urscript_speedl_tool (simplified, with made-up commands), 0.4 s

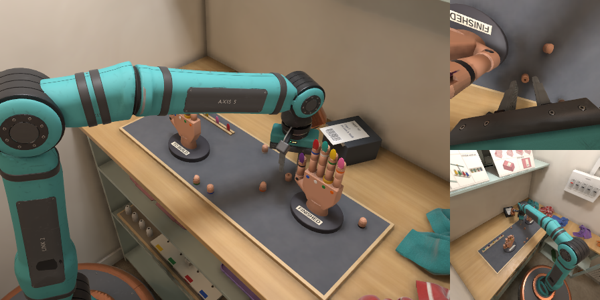R 165 697 728, 0 100 0, -97 0 25, 31. Camera 1604, 0 66 75, 100 0 0

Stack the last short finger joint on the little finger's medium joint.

speedl(in_tool([-0.004, 0.002, 0.022, 0.00, 0.00, 0.00]), a=5)
rq_move(183)
